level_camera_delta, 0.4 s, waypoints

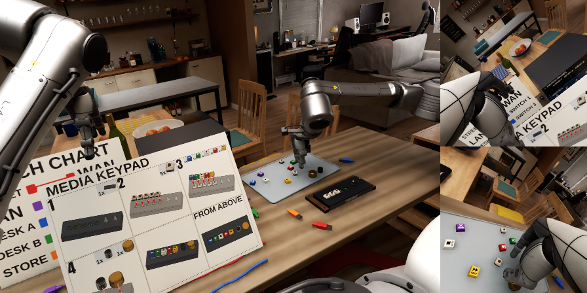R 210 455 759, 0 100 -1, 0 1 100, 11, tips 15 31 134, 16 69 135, 7 47 80, -11 43 71. L -277 184 475, 0 100 0, 35 0 -94, 104, tips 9 10 133, 25 -112 135, 7 -113 135, -11 -113 131. Base. Camera 516, -5 43 90, 99 13 0

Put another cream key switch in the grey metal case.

R496512509502505500501t500500500i500500500m500500500r500500500 L500500500 B500500500
